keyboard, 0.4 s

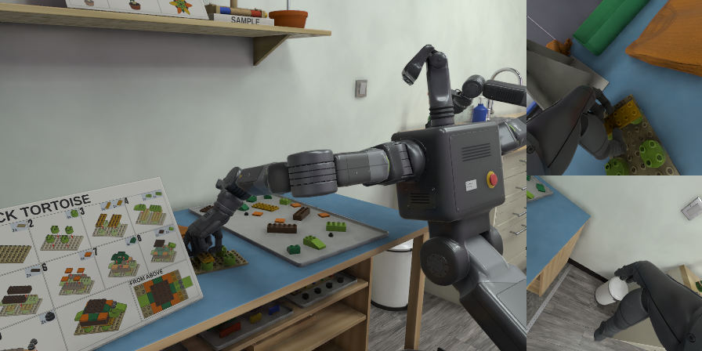R 677 251 1690, 0 100 0, -58 0 81, 96, tips 15 -12 123, 21 106 124, 4 106 125, -13 107 122, -28 104 102. L -162 486 1111, 0 100 3, 90 -1 43, 17, tips 17 -24 107, 17 -68 108, 6 -45 63, -10 -43 56, -22 -42 51. Base. Camera 1254, 0 23 97, 100 0 0

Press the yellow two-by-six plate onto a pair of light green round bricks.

L> d1 r11 s4 k1 x4 thumb 0 -5 0 index -1 0 0 middle 0 1 12 ring 0 3 10 little 0 2 7
